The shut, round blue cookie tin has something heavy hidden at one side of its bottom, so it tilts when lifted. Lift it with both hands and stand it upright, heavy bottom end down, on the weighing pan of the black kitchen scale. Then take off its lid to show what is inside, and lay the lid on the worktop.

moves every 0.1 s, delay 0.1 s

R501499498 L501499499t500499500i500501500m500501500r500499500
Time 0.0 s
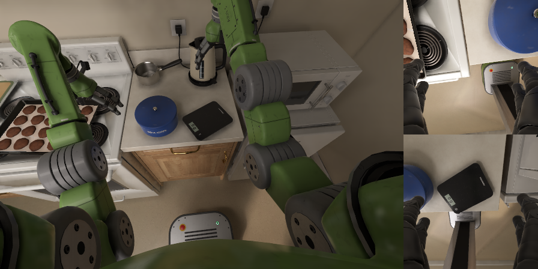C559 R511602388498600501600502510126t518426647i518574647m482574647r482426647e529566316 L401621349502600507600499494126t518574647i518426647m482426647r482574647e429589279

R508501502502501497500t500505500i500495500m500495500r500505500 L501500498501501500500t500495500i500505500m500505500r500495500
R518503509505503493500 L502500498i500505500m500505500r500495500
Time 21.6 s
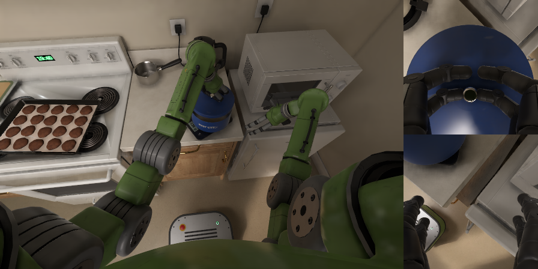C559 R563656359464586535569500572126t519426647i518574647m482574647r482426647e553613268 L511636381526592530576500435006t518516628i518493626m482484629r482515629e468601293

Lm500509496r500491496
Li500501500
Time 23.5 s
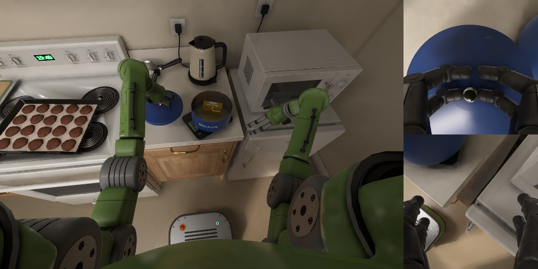C559 R563655359464587535569500572126t519426647i518574647m482574647r482426647e553612268 L449650379512592538596499471006t518516628i518494626m482484629r482515629e444615281

L484540498500497500500
L490531498
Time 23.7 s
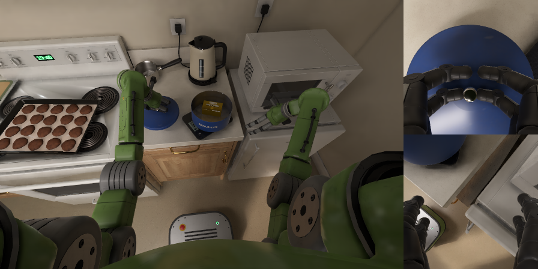C559 R563655359464587535569500572126t519426647i518574647m482574647r482426647e553612268 L444660379511592537597499475006t518516628i518494626m482484629r482515629e443618279

L496522499501499501500t500499500i500501500m500509495r500491495
L500515499
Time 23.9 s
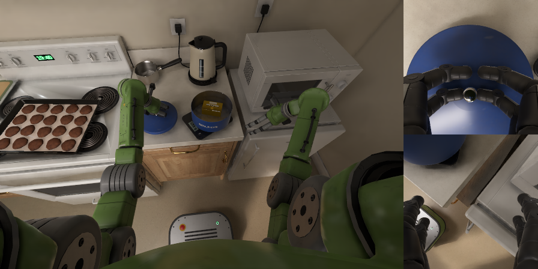C559 R563655359464587535569499572126t519426647i518574647m482574647r482426647e553612268 L442666379510592538597499475006t518516628i518494626m482484629r482515629e443620278

L501511498m500510495
hold
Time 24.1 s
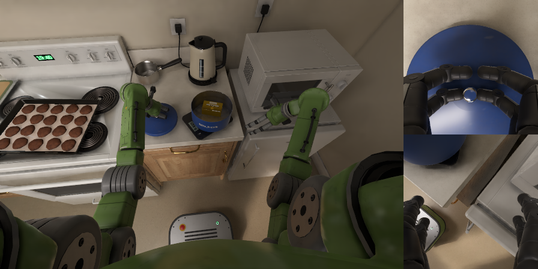C559 R563655359464587535569499572126t519426647i518574647m482574647r482426647e553612268 L442670379510592538597500476005t518515627i518494626m482485629r482515629e443621278

L500501499m500509496
Lt500501500i500499500r500491496
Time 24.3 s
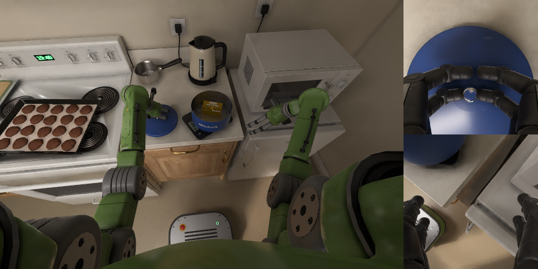C559 R563655359464587535569499572126t519426647i518574647m482574647r482426647e553612268 L442670379510592538597500476004t518515628i518494626m482485629r482515629e443621278

hold
hold
hold
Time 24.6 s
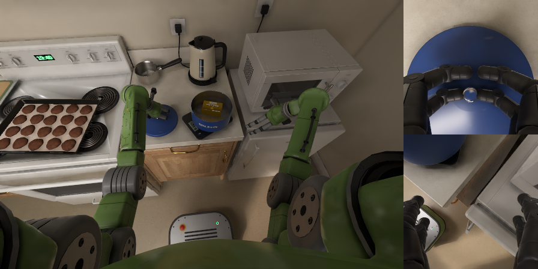C559 R563655360464587535569499572126t519426647i518574647m482574647r482426647e553612268 L442670379509592538597500476006t518516628i518494626m482485629r482515629e443621278

Li500498501m500507497r500493497
Lt500504502i500492503m500501499r500499499
Lt500508503i500485504m500494501r500507501
Lt500508503i500484504m500491502r500509502
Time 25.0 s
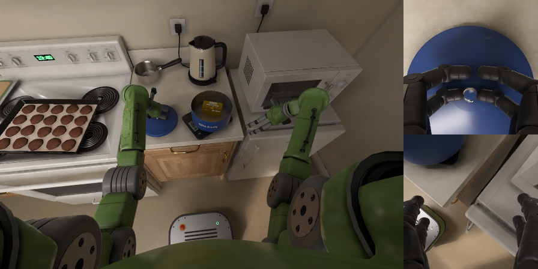C559 R563655360464587535569499572126t519426647i518574647m482574647r482426647e553612268 L442670379509592538597500476013t518518629i518489627m482484629r482515629e443621278

Lm500490502r500510502
Lm500491502r500509502
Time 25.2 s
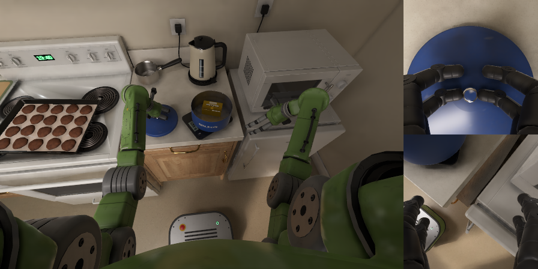C559 R563655359464587535569499572126t519426647i518574647m482574647r482426647e553612268 L442670379509592538597500476028t518523631i518479630m482480629r482520629e443621278

Lm500493502r500508502
Lm500494502
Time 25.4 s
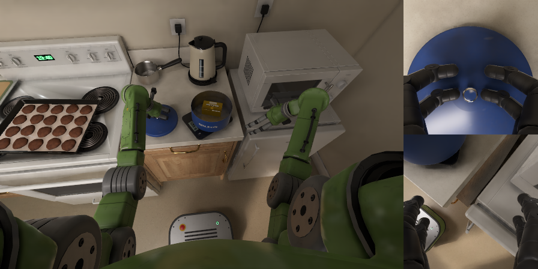C559 R563655360464586535569499572126t519426647i518574647m482574647r482426647e553612268 L442670379509592538597500476033t518525631i518476630m482476630r482524630e443621278

Lr500505502
hold
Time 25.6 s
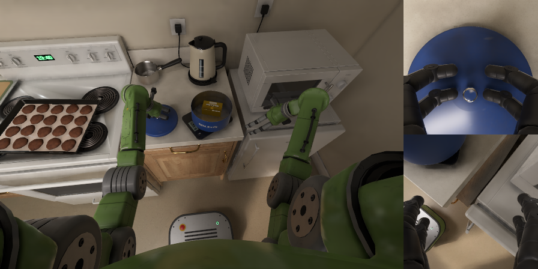C559 R563655360464587535569499572126t519426647i518574647m482574647r482426647e553612268 L442670379509592538597500476033t518525631i518476631m482474630r482526630e443621279

hold
Lm500497502r500503502
hold
Lm500498502
Lr500503502
L499495498t500506500i500494500m500491502r500509502
L499482497t500510504i500488506m500483508r500517508
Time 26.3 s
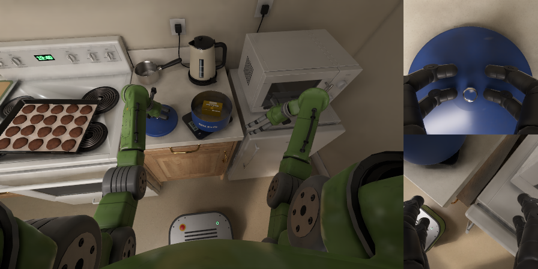C559 R563655360464587535569499572126t519426647i518574647m482574647r482426647e553612268 L442670379509592538597500476033t518525631i518475631m482474631r482526631e443621278

L498468493t500513510i500484513m500482513r500518513
L496458485t500518515i500483515m500486513r500514513e498491494
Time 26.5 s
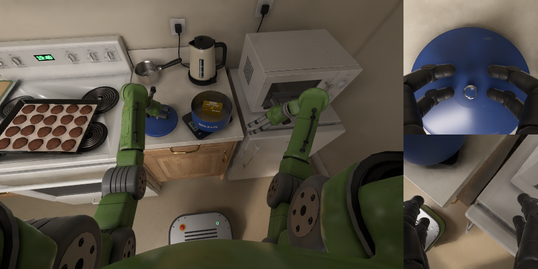C559 R563655359464587535569500572126t519426647i518574647m482574647r482426647e553612268 L442665378509592538597500476049t518532634i518467634m482462636r482538636e443619277

L494455477t500518511i500487509m500488508r500512508e498492490
L492458470t500518505i500483504m500487503r500513503
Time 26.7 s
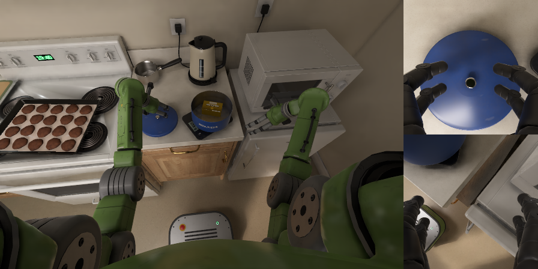C559 R563656359464587535569500572126t519426647i518574647m482574647r482426647e553612268 L441656374509592539597500476072t518544644i518455645m482452645r482548645e442618274

L492465469t500516501i500482501m500485501r500515501
L493472473t500518499i500480500m500483500r500517500
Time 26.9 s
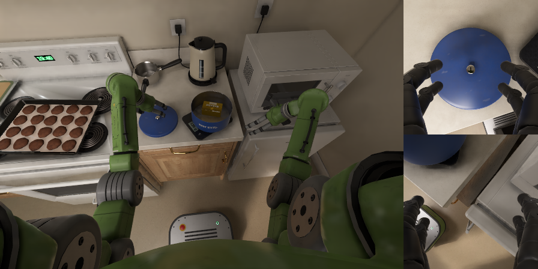C559 R563656359464586535569500572126t519426647i518574647m482574647r482426647e553613268 L439648368509592539597500476093t518555647i518446647m482444647r482556647e442617270

L495482482t500514500i500483500m500484500r500516500
L497492492
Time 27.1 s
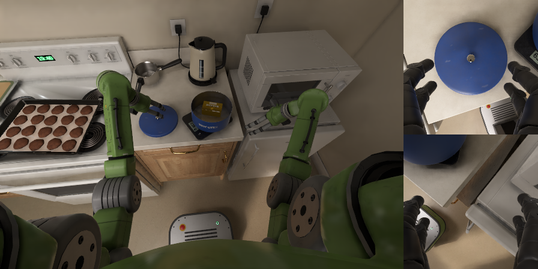C559 R563656360464586535569500572126t519426647i518574647m482574647r482426647e553613268 L438642363509592539597500476117t518567647i518433647m482433647r482567647e442616268

Lt500505500i500496500r500504500
Lt500503499
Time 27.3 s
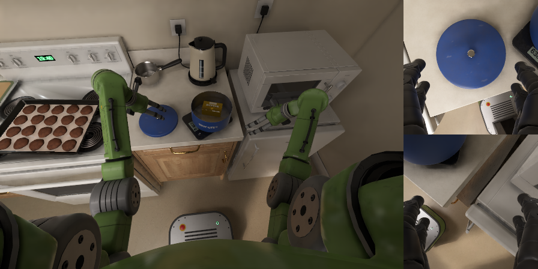C559 R563656360464587535569500572126t519426647i518574647m482574647r482426647e553613268 L438641362510592539597500476126t518572647i518426647m482426647r482574647e442615268

hold
hold
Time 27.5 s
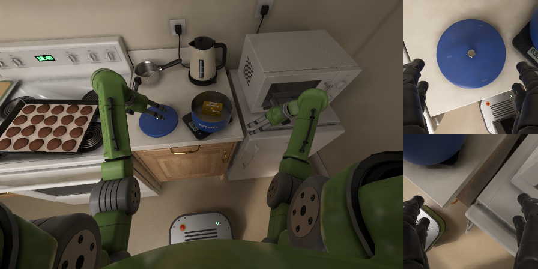C559 R563656360464587535569500572126t519426647i518574647m482574647r482426647e553613268 L438641362510592538597500476126t518574647i518426647m482426647r482574647e442615268

hold
L501500498
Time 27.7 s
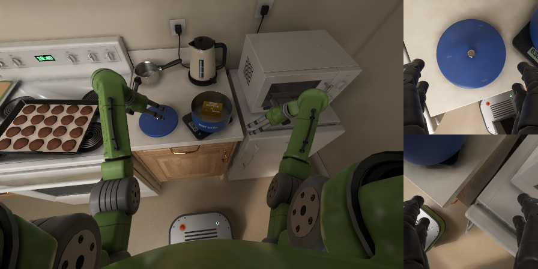C559 R563656359464587535569500572126t519426647i518574647m482574647r482426647e553613268 L438641362510592538597500476126t518574646i518426647m482426647r482574647e442615268

hold
hold
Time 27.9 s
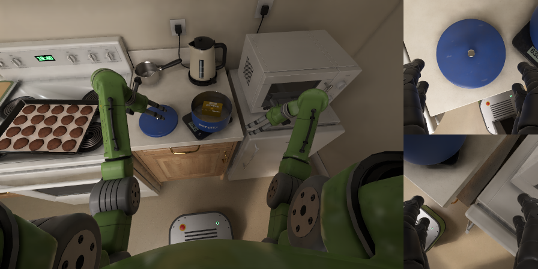C559 R563656360464587535569499572126t519426647i518574647m482574647r482426647e553613268 L438641361510592538597500476126t518574646i518426647m482426647r482574647e442615268

hold
hold
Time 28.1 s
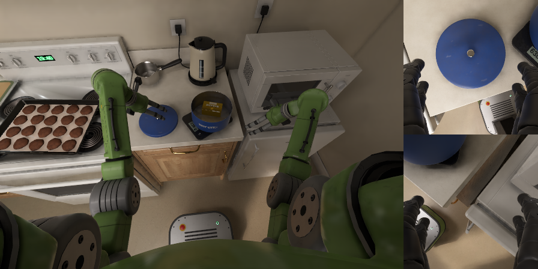C559 R563656360464587535569500572126t519426647i518574647m482574647r482426647e553613268 L438641361510592538597500476126t518574646i518426647m482426647r482574647e442615268

hold
hold
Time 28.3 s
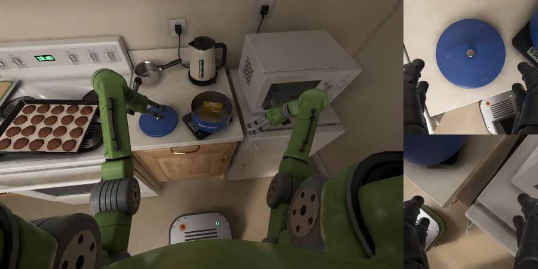C559 R563656360464587535569500572126t519426647i518574647m482574647r482426647e553613268 L438641361510592538597500476126t518574646i518426647m482426647r482574647e442615268

hold
hold
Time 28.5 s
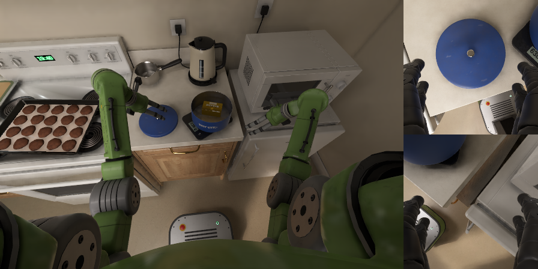C559 R563656360464587535569499572126t519426647i518574647m482574647r482426647e553613268 L438641361510592538597500476126t518574646i518426647m482426647r482574647e442615268

hold
hold
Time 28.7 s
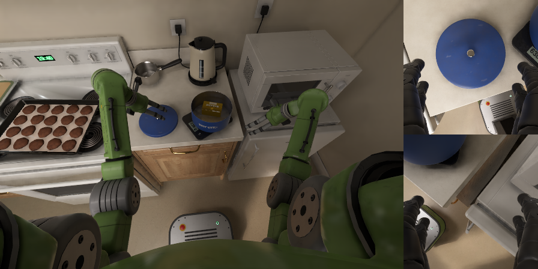C559 R563656360464587535569499572126t519426647i518574647m482574647r482426647e553613268 L438641361510592538597500476126t518574646i518426647m482426647r482574647e442615268

done
